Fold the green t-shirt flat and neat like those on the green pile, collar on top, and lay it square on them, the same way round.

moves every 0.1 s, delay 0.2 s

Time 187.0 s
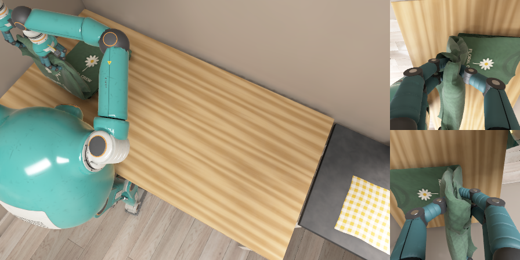C567 R368720416500600500443500418006t500489643i512512645m488511645e439669395 L326720445500600500557500582007t500511643i512486645m488488645e268660398

R510507515 L510507515
R510510514 L509509514
R509512513 L508511513
R508513512 L508513513
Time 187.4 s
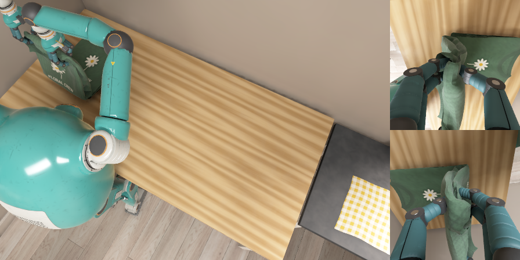C567 R372723423500600500443500418006t500489643i512512645m488511645e441672395 L331723451500600499557501582007t500511643i512486645m488488645e273659403

R508515512e505506501 L507515512
R509515512 L507515512
R509514512 L507514512
R508515512 L508515512
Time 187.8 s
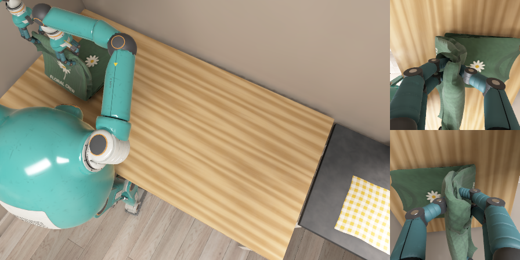C567 R376729428500600500443500418006t500489643i512512645m488511645e443675396 L334729456500600500557500582007t500511643i512486645m488488645e278660408

R508515512 L508515512
R508515512 L508515512
R508515512 L507515512e512503509
R508515511500499500500 L507514512e512503509
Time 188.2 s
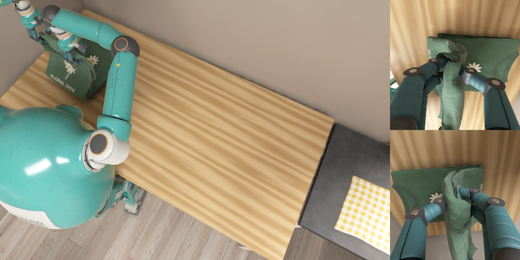C567 R379736433500600500443500418006t500489643i512512645m488511645e444680397 L338736461500600499557501582007t500511643i512486645m488488645e283663413

R508515511 L508514512e511504509
R508514512 L508514512
R508515512 L507515512
R508514512 L507514512501499500500
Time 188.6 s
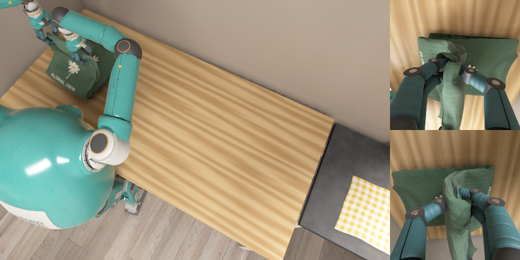C567 R382742438500600500444500417006t500489643i512512645m488511645e445684398 L341742467500600499557501582007t500511643i512486645m488488645e289665417

R508514511 L507514511
R507513510 L506513511
R507513509 L506512510
R507512509 L506512509
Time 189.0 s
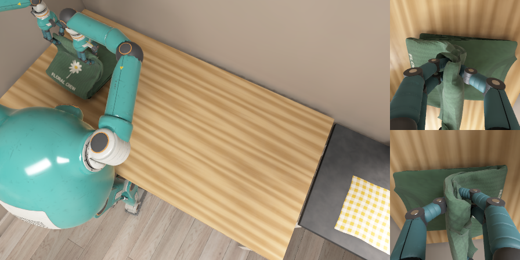C567 R386749443500600500444500417006t500489643i512512645m488511645e445688399 L344749471500600500556500583007t500511643i512486645m488488645e294668421

R507511509e498503501 L506511509
R506511509 L506511509
R506511509500499500500 L505511509
R507512509 L505512509
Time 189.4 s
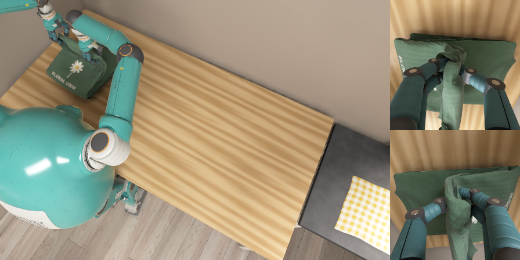C567 R388753447500600500444500417006t500489643i512512645m488511645e445690399 L347753475500600500556500583007t500511643i512486645m488488645e298671424

R506511510 L505511510
R506511509 L506511509
R506512508 L505511509
R506511509 L506511509
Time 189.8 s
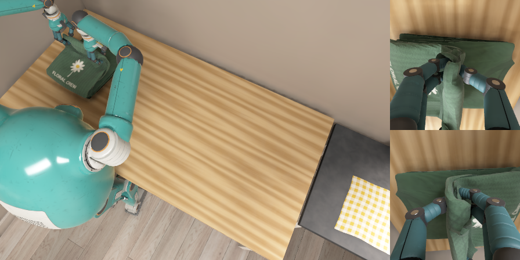C567 R391759451500600499444499417006t500489643i512512645m488511645e444694399 L350759479500600500556500583007t500511643i512486645m488488645e302676426

R507511509 L506511509500499500500
R507511509 L506511509
R506511509 L505511509
R506511509 L505511509
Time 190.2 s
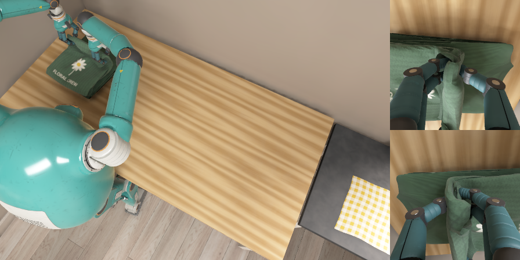C567 R394764455500600499444499417006t500489643i512512645m488511645e443697399 L352764483500600499556500583007t500511643i512486645m488488645e307680428

R506510508 L505510509
R504507505 L503507506
hold
hold
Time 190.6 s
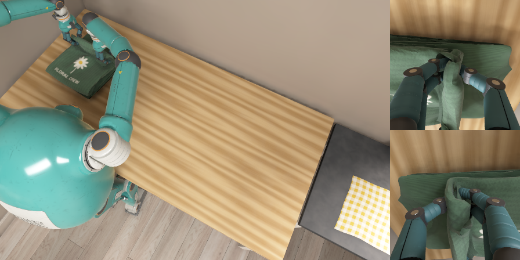C567 R396768459500600499444499417006t500489644i512512645m488511645e441700400 L354768486500600499556500583007t500511643i512486645m488488645e312684430

hold
hold
hold
hold
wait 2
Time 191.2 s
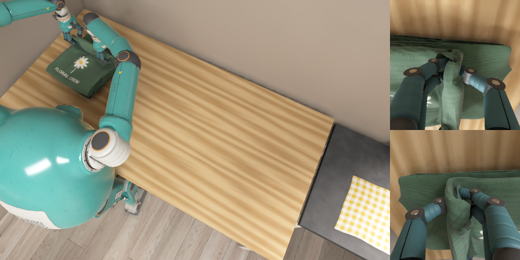C567 R396768459500600500444500417006t500489644i512512645m488511645e441700400 L354768486500600500556500583007t500511643i512486645m488488645e312684430

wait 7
R500500500500499499500
hold
R501500502 L501500502
R503500504 L502500504
R504500505 L504500506t500479489
